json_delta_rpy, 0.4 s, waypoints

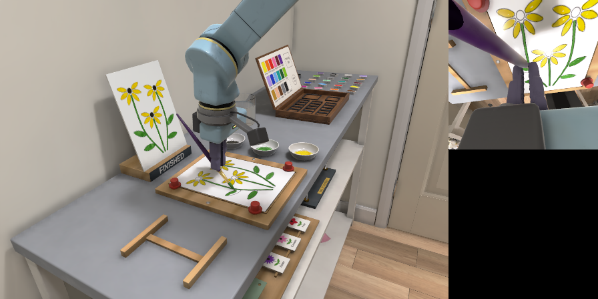R 601 218 70, 7 -1 -100, 0 -100 1, 7. Camera 304 664 355, 48 -76 -44, -86 -51 -5

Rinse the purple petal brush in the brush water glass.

{"arm": {"position": {"x": -4.8, "y": 8.8, "z": 0.4}, "rotation": {"roll": -0.1, "pitch": 0.0, "yaw": 0.0}, "grip": 0.00}}
